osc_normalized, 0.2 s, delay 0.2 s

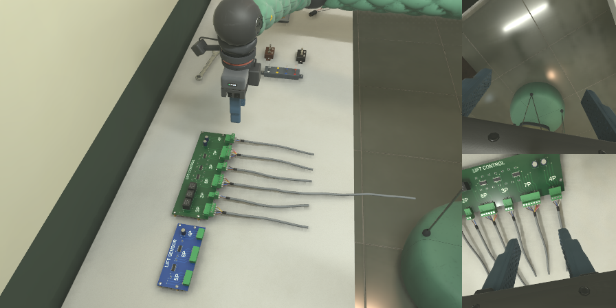R 777 -462 952, 1 0 -100, -71 -71 0, 47. L 734 154 992, 0 0 -100, 0 -100 0, 110. Camera 1154 100 1532, -36 -58 -73, -83 55 -2

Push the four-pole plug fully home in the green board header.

[0.004, 0.005, 0.002, -0.011, -0.005, 0.003, -0.97, 0.000, 0.004, 0.000, 0.000, 0.000, 0.001, -1.00]
